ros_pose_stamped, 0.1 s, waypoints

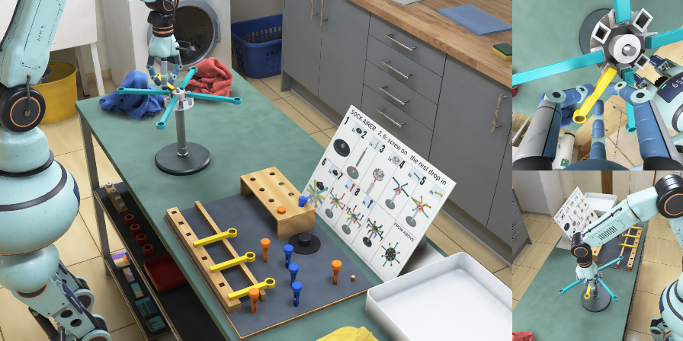R 436 129 241, -5 -3 -100, -99 -14 5, 23, tips 0 -16 146, 17 12 148, -18 12 147. Base. Camera -159 -1608 1158, 38 73 -56, 89 -46 0
pose: {position: {x: 0.4357, y: 0.1290, z: 0.2411}, orientation: {x: 0.754, y: -0.656, z: -0.006, w: 0.028}}
gripper: {position: 0.0227}
thumb: {thumb_x: 0.0000, thumb_y: -0.0155, thumb_z: 0.1464}
index: {index_x: 0.0170, index_y: 0.0122, index_z: 0.1476}
middle: {middle_x: -0.0179, middle_y: 0.0121, middle_z: 0.1473}
base: {forward: 0.0000, left: 0.0000, turn_left: 0.000}

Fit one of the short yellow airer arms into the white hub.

pose: {position: {x: 0.4357, y: 0.1290, z: 0.2601}, orientation: {x: 0.757, y: -0.653, z: -0.006, w: 0.027}}
gripper: {position: 0.0338}
thumb: {thumb_x: 0.0000, thumb_y: -0.0235, thumb_z: 0.1464}
index: {index_x: 0.0220, index_y: 0.0132, index_z: 0.1466}
middle: {middle_x: -0.0229, middle_y: 0.0141, middle_z: 0.1463}
base: {forward: 0.0001, left: -0.0005, turn_left: 0.000}
